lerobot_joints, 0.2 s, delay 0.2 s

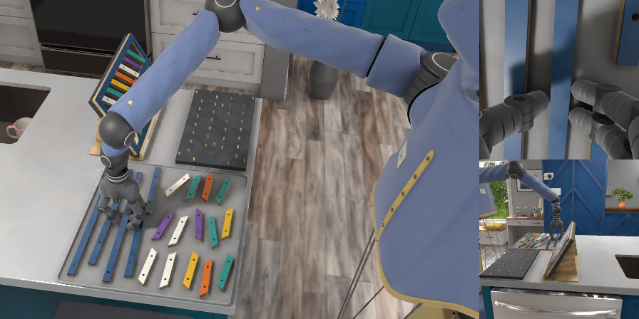R joints 99 18 -126 83 -59 12 -27, 862 -105 947, 0 -1 -100, -100 -4 1, 21, tips 0 -22 176, 15 22 178, -15 22 178. Torso joints 844. Base. Camera 483 885 2149, 4 -74 -67, -99 -11 6
{"j1.pos": 99.4, "j2.pos": 18.4, "j3.pos": -125.7, "j4.pos": 82.8, "j5.pos": -59.0, "j6.pos": 12.5, "j7.pos": -27.2, "grip.pos": 14, "thumb_x.pos": 0.0, "thumb_y.pos": -22.4, "thumb_z.pos": 176.1, "index_x.pos": 15.2, "index_y.pos": 21.6, "index_z.pos": 178.1, "middle_x.pos": -15.2, "middle_y.pos": 21.6, "middle_z.pos": 178.0, "t1.pos": 843.8, "forward.pos": 0.0, "left.pos": 0.0, "turn_left.pos": 0.0}

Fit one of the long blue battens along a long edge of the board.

{"j1.pos": 99.1, "j2.pos": 18.3, "j3.pos": -125.8, "j4.pos": 82.5, "j5.pos": -58.8, "j6.pos": 12.3, "j7.pos": -27.3, "grip.pos": 11, "thumb_x.pos": 0.0, "thumb_y.pos": -19.5, "thumb_z.pos": 177.1, "index_x.pos": 15.2, "index_y.pos": 17.4, "index_z.pos": 178.0, "middle_x.pos": -15.2, "middle_y.pos": 17.4, "middle_z.pos": 177.9, "t1.pos": 843.4, "forward.pos": 0.0, "left.pos": 0.2, "turn_left.pos": 0.0}
